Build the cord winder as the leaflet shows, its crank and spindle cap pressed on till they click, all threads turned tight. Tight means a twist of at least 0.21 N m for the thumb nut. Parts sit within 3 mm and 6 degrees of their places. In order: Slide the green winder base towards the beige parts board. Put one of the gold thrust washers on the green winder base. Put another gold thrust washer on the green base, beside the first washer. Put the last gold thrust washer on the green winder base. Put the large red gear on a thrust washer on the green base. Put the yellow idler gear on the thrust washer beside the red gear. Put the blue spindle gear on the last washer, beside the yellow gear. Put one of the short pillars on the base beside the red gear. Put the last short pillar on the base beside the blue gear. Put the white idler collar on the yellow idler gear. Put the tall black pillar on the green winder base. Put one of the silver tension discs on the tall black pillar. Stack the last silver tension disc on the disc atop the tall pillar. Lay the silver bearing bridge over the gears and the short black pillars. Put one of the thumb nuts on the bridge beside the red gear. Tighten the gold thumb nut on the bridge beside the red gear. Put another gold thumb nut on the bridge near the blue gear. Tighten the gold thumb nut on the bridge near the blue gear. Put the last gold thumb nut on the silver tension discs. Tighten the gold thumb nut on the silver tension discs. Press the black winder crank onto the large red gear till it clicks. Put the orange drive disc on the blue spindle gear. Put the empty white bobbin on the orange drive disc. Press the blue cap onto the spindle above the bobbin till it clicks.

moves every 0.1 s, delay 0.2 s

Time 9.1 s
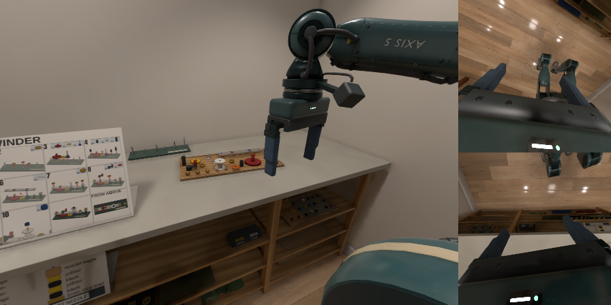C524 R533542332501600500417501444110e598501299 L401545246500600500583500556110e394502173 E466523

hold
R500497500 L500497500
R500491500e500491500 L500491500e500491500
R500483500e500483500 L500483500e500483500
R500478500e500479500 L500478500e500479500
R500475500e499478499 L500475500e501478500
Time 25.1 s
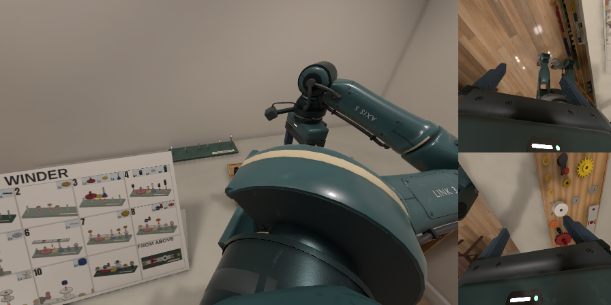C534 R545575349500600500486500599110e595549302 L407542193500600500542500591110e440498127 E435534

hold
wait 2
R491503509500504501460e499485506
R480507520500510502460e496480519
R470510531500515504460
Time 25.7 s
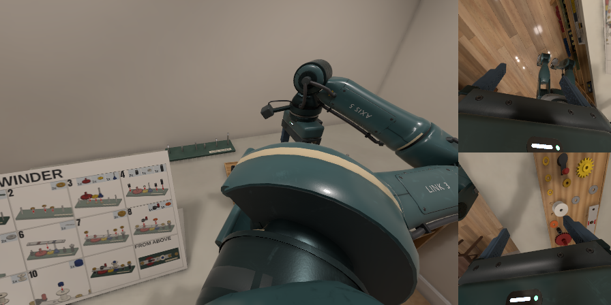C534 R542577352499600500491500600103e595546304 L407542193500600501542500591110e440499126 E434534

R462512539500518505468
R459513543500520505500
R457513544501521505500e476499545
R457513544502522505500e473501542
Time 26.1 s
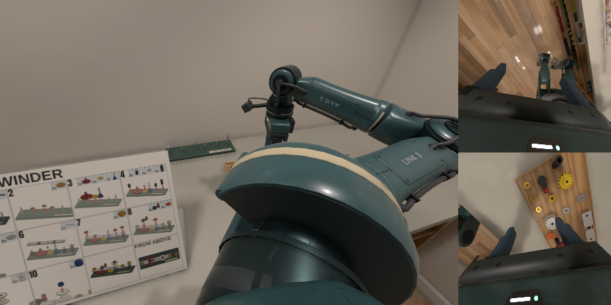C535 R529581367494600500515501599071e588541321 L407542193500600500542500591110e440498126 E434534

R457513544502522505500e471501539
R457513545502522505500e468502537
R457513546503522505500e466502534
R458514545504521505500
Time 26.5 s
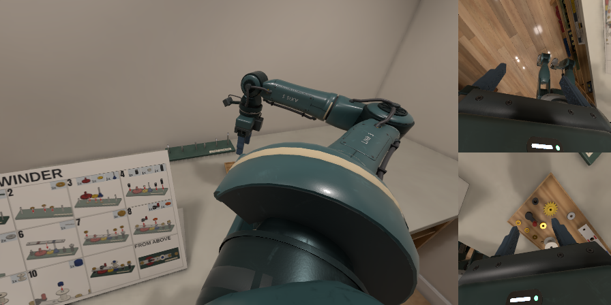C535 R510587387489599505547501588066e575541340 L407542193500600500542500591110e440498126 E434534

R457513546504521505500
R458513545504522504500
R458514546504522504500
R459514546504521503500
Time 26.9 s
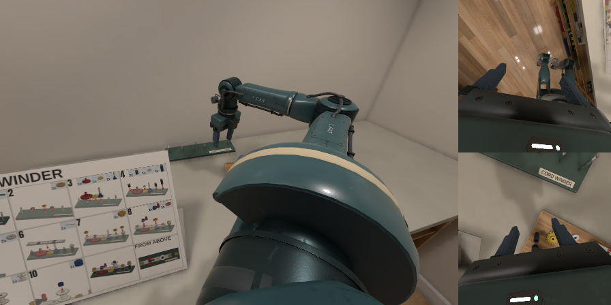C535 R492593408486598515573500568066e557542353 L407542193500600500542500591110e440498126 E434534

R459513545504521503500
R460514543505521503500
R463514541505520502500
R472514532503515501500e447505503
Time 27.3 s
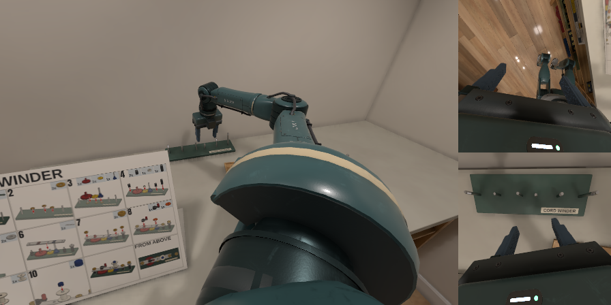C535 R473600430489596526593500538066e533546362 L407542193500600500542500591110e440498126 E434534

R481513521502510501500e461504499
R491510511502506501500e480503499
R498508504
R500503501
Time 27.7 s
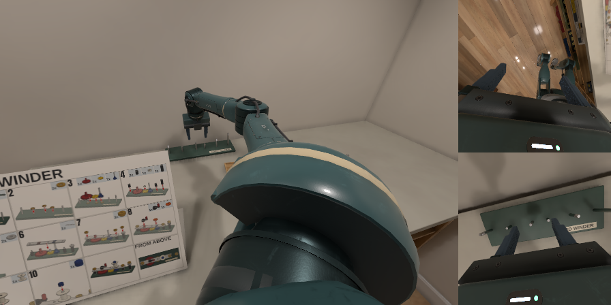C535 R466605438492595529597500525066e515548362 L407542193500600500542500591110e440498126 E434534

hold
hold
hold
hold
R504502503
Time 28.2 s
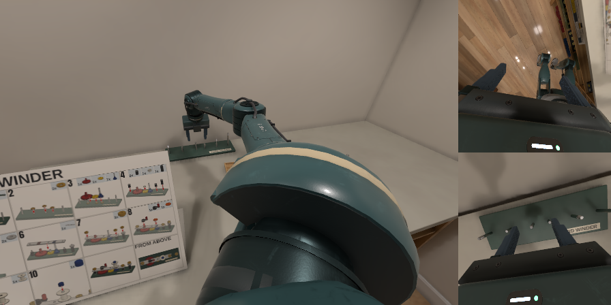C535 R466606438492595530597500525066e514548362 L407542193500600500542500591110e440498126 E434534

R508505505
R507512504
R504519503
R500523501500499500500
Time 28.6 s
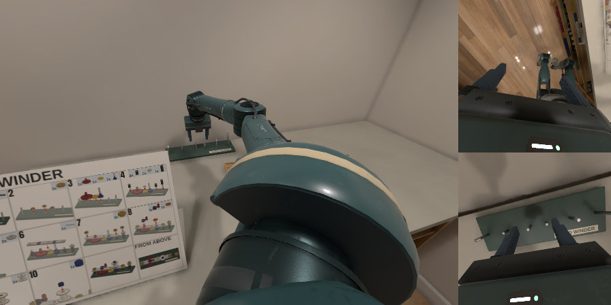C535 R468608440492595530597500525066e515549362 L407542193500600500542500591110e440498126 E434534

R500523500500499500491
R501517499500500500500
R500510500
R499505500
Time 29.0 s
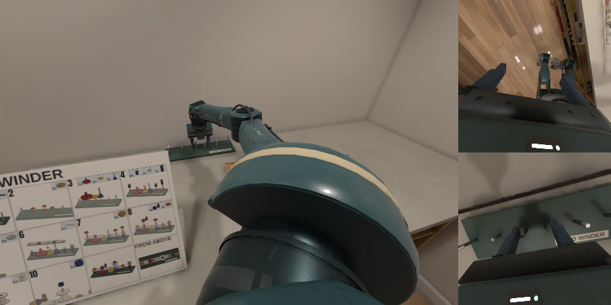C535 R469618440492595530597500526057e513553362 L407542193500600500542500591110e440498126 E434534

hold
hold
R501500500500500500480
hold
R500500500
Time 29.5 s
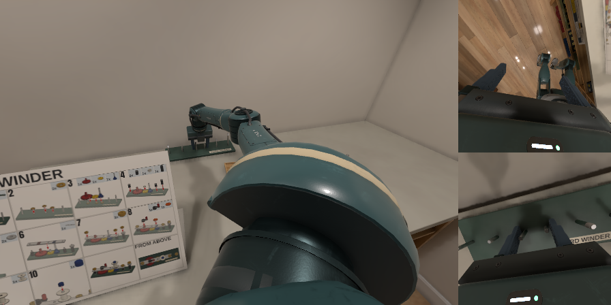C535 R468619440492595530597500526057e512554362 L407542193500600500542500591110e440498126 E434534

hold
hold
R501499498
R502499495
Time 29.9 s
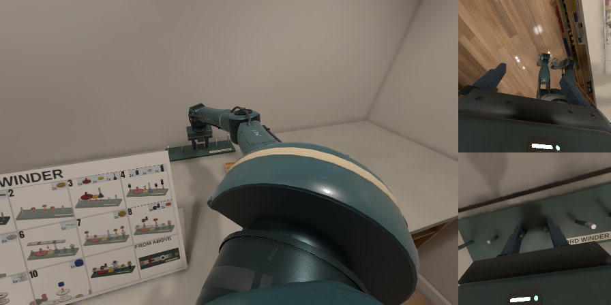C535 R469619440493595530597499526050e512554362 L407542193500600500542500591110e440498126 E434534

R503498490
R505498485
R506498481
R506497479
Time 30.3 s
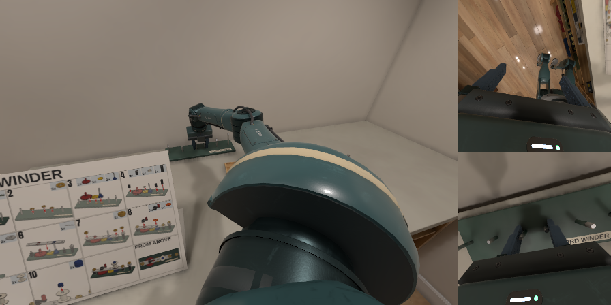C535 R469619438493595532596498526050e517553361 L407542193500600500542500591110e440498126 E434534

R507497478
R506497479498500501500
R505496482
R504496486
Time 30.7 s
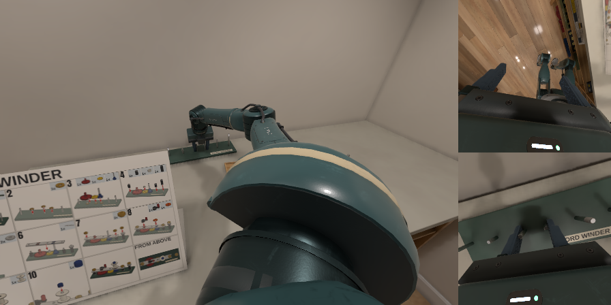C535 R471619433492595532596499526050e525551361 L407542193500600500542500591110e440498126 E434534

R503496489
hold
hold
hold
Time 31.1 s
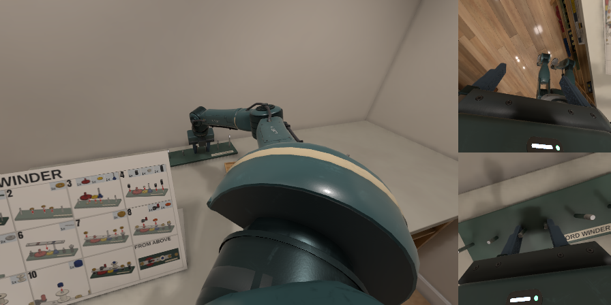C535 R472619430493595531597498526050e527551361 L407542193500600500542500591110e440498126 E434534

hold
R502496493498503501500
R502496491498507501500
R503496490499509501500
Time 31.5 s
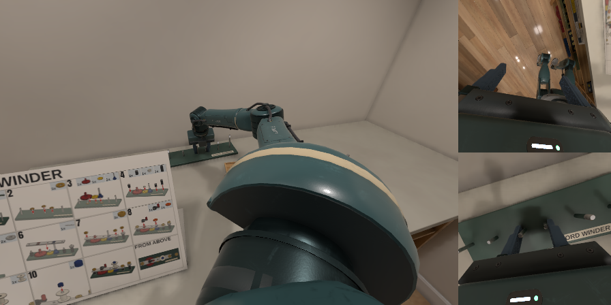C535 R472619430493595531597499525050e527551361 L407542193500600500542500591110e440498126 E434534

R503496490499508501500
R503496491499505501500
hold
hold
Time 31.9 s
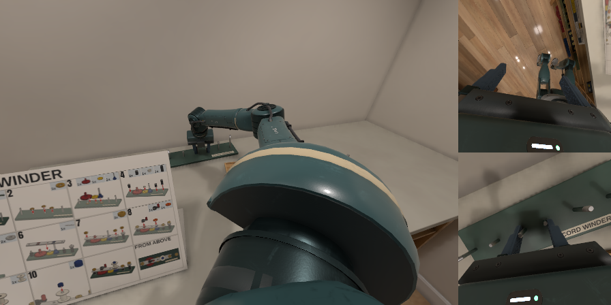C535 R472619428497595532599499514049e528550361 L407542193500600500542500591110e440498126 E434534

hold
hold
R500498497499499502517
R500500499
hold
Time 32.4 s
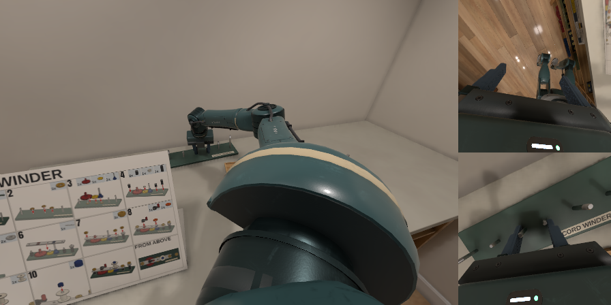C535 R472619428497595532599499513057e528550362 L407542193500600500542500591110e440498126 E434534

R499500501
R499490501499500500500
R500479500
R502469497
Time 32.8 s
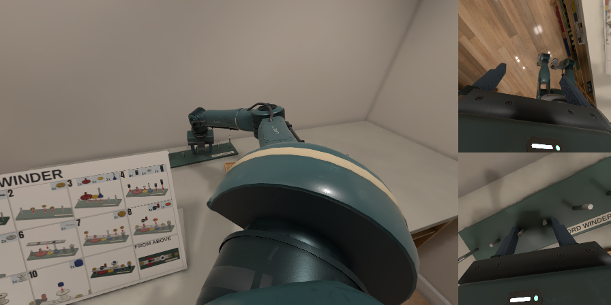C535 R472618428496595531599500514066e528550362 L407542193500600500542500591110e440498126 E434534

R505465492500500500469
R513472481
R521483469
R528492458501500500500
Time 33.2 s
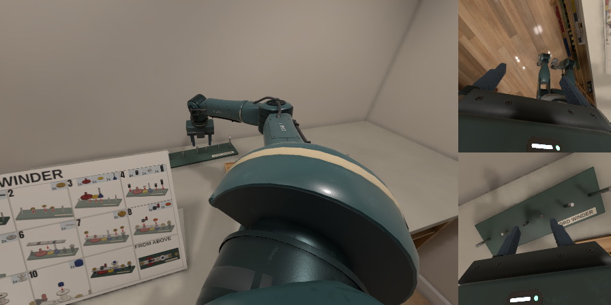C535 R476604422496595531599500514048e535546361 L407542193500600500542500591110e440498126 E434534

R532499451
R534502449500501499500
R534503448e544492477
R534503448e543495473
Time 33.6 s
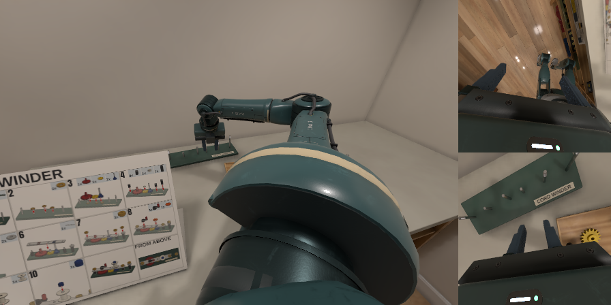C535 R488603403496595532599500513035e556542354 L407542193500600500542500591110e440498126 E434534

R534502448
R534503447499501500500
R533504448
R529508455e529493467
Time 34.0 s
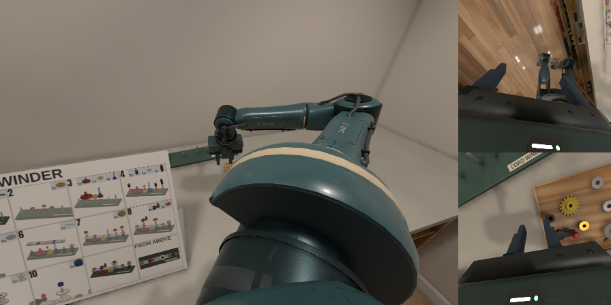C535 R504603376496595532599500512035e574538340 L407542193500600500542500591110e440498126 E434534

R524513464e520497473
R514517477
R507518489
R503515496
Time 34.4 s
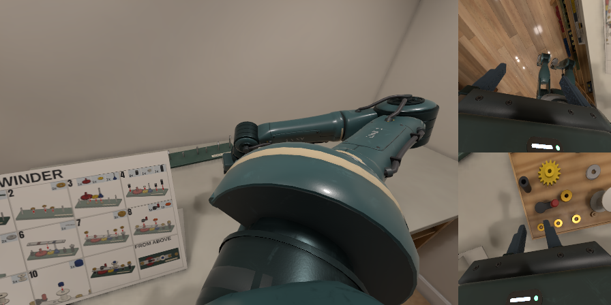C534 R512608363496595531599501512035e583535329 L407542193500600500542500591110e440498127 E434534

R501510499
hold
hold
hold
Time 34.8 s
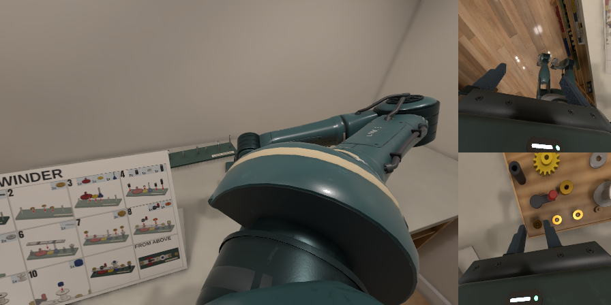C535 R513612362496595531599500512035e583535329 L407542193500600500542500591110e440498126 E434534

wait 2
R500505501
R501510501
R502513501
R502514501500500500493
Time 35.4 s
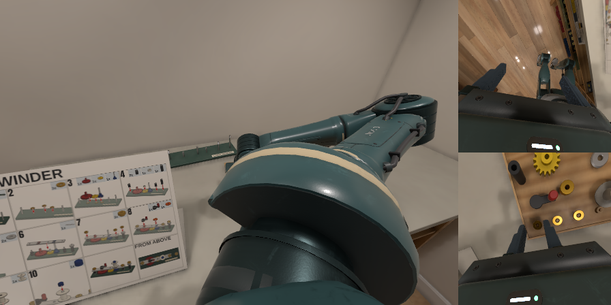C535 R513615362496595531599500512035e583535330 L407542193500600500542500591110e440498126 E434534

R502512501
R501509501500500500480
R500505500
hold
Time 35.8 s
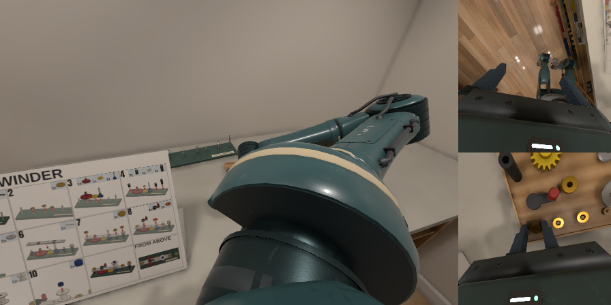C534 R514620363496595531599500512021e581536332 L407542193500600500542500591110e440498126 E434534

hold
R500501499
R500494499
R499486500
R494479505
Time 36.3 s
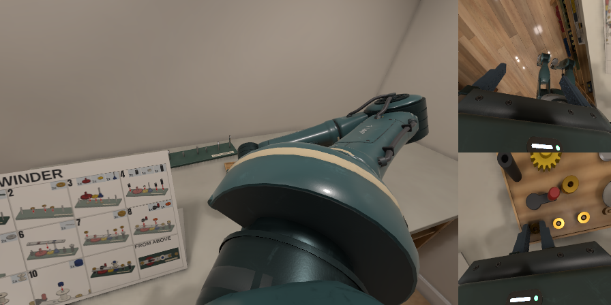C535 R514618362496595531599500512021e582535331 L407542193500600500542500591110e440498126 E434534

R487478512
R475483524e483510522
R463490534e470513535
R456495539e461513539
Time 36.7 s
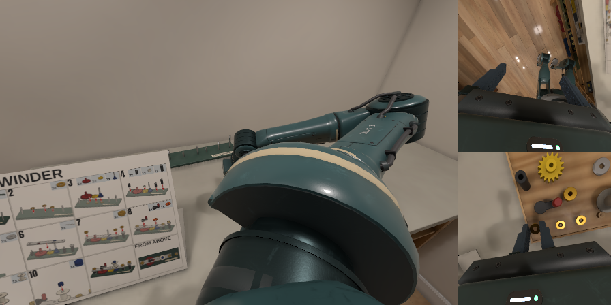C534 R507610369496595531599500512021e579537335 L407542193500600500542500591110e440498127 E434534

R454497541500501500500
R453497542
R453497543
R453498543
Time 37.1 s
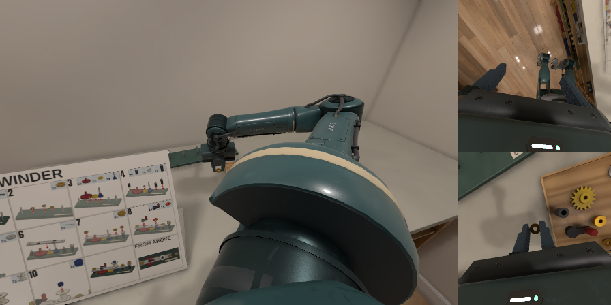C535 R485609390497595530599500511021e559542352 L407542193500600500542500591110e440498126 E434534

R453498543
R453498543
R454498542500500501500e443504512
R459500538e446503506
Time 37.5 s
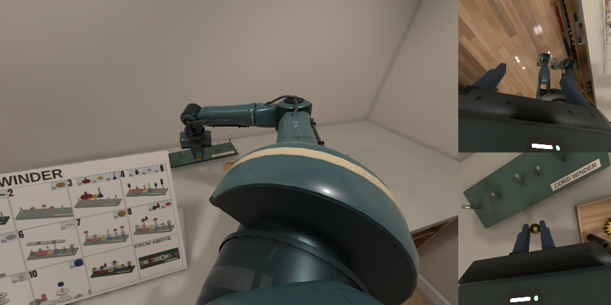C535 R467608407497595530599499511021e536546361 L407542193500600500542500591110e440498126 E434534

R465501533
R478506522
R489508512
R497508505
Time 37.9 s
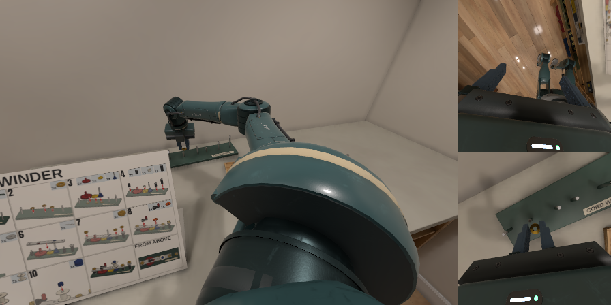C535 R452609422497595530599500511021e515548362 L407542193500600500542500591110e440498126 E434534

R500507501
hold
hold
hold
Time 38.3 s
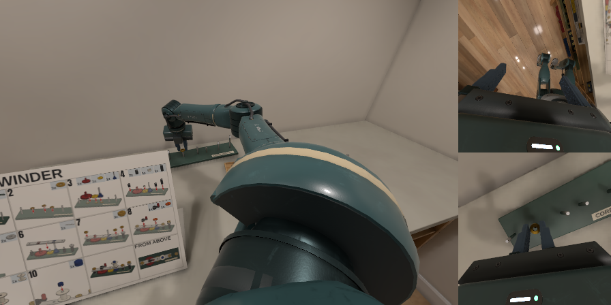C535 R451611422496595531599500511021e513549362 L407542193500600500542500591110e440498126 E434534

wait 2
R500502502
R500503502
R500504501
R500504501
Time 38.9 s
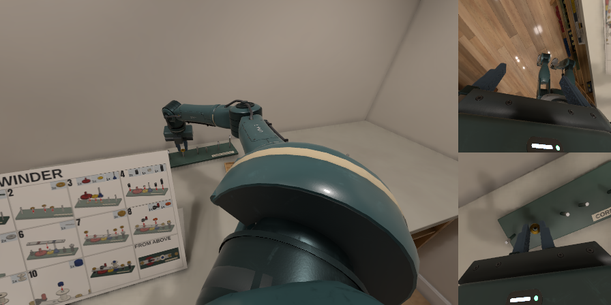C535 R451611423496595531599500511021e512549362 L407542193500600500542500591110e440498126 E434534

R500504500
R500504500
R500504500
R500505500
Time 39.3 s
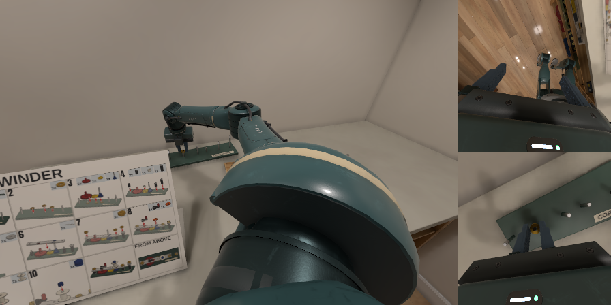C535 R451613423496595531599500511021e512550362 L407542193500600500542500591110e440498126 E434534

R500507500
R500509500
R501510500
R501511500
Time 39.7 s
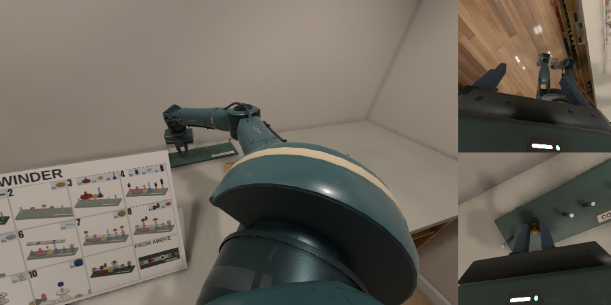C535 R451616423496595531599500511021e511551362 L407542193500600500542500591110e440498126 E434534

R501508500
R500505500
hold
hold
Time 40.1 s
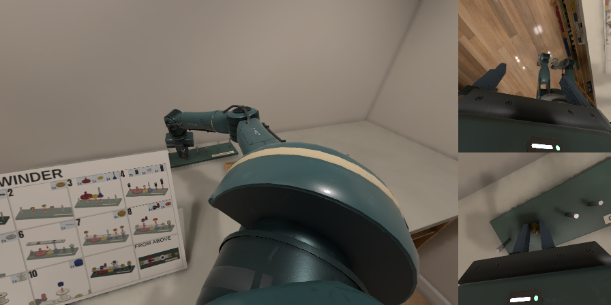C534 R451619423496595531599500511021e511552362 L407542193500600500542500591110e440498126 E434534

hold
R500501500500500500510
R500501500500500500509
hold
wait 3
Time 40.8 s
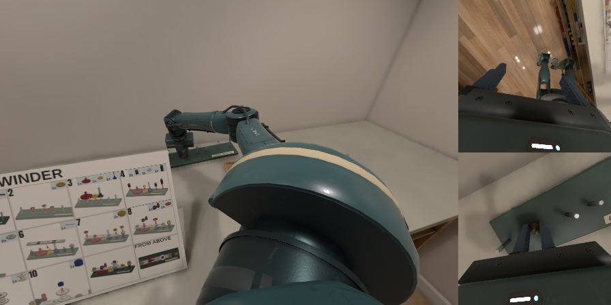C534 R451619423496595531599500511027e511552362 L407542193500600500542500591110e440498126 E434534

R501497501
R501489501
R501479500
R503472498
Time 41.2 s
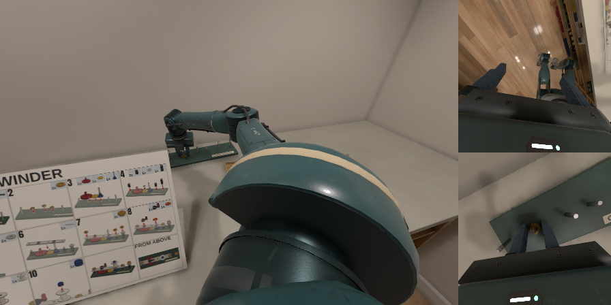C535 R451616423497595531599500511030e511551362 L407542193500600500542500591110e440498126 E434534

R511472492500500500506
R523479483
R536486474500502500500
R545492467
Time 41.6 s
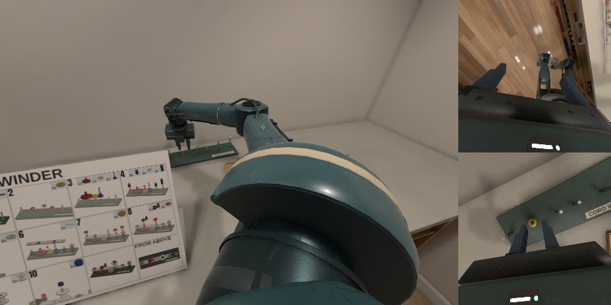C535 R457607419497595531599500511036e521547363 L407542193500600500542500591110e440498126 E434534

R550497462500502500500
R553498460500502500500
R553498461499502499500
R553499461499503499500
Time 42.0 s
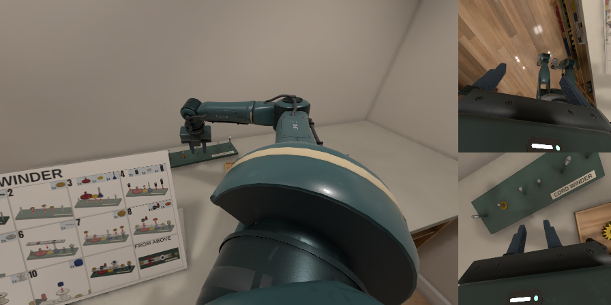C535 R478604402497595532600501508036e548544357 L407542193500600500542500591110e440498126 E434534

R552500461e552493469
R553501460499502500500e550495463
R553501460499503500500e548493457
R553502461e544490451
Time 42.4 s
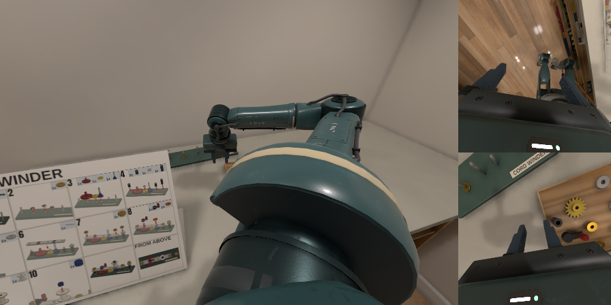C535 R500604384498595532600501505036e571541343 L407542193500600500542500591110e440498126 E434534

R549505464500502499500e539490449
R541509469500502499500e528492455
R529514478499501499500
R515519488
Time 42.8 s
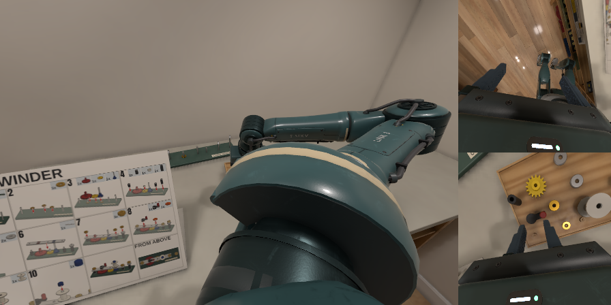C534 R521606368499595532600500501036e588536322 L407542193500600500542500591110e440498127 E434534

R506519496
R502514499
R501508500
hold
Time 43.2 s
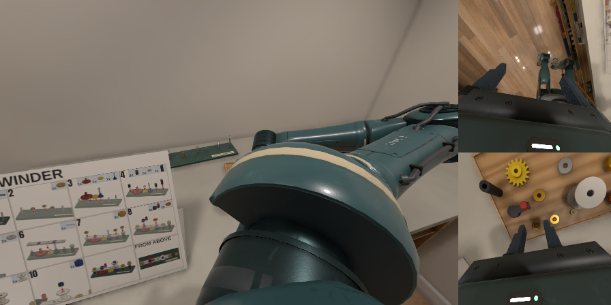C535 R525613364500595531600500501036e589536319 L407542193500600500542500591110e440498126 E434534

hold
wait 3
R499503500
R499507500
R499511500
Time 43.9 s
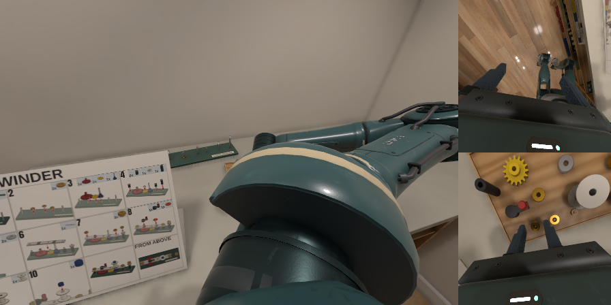C535 R525614364500595531600500501036e589536319 L407542193500600500542500591110e440498126 E434534

R499513500500500500493
R500510500e500506502
R500507500500500500481e500506501
R500504500e499501502
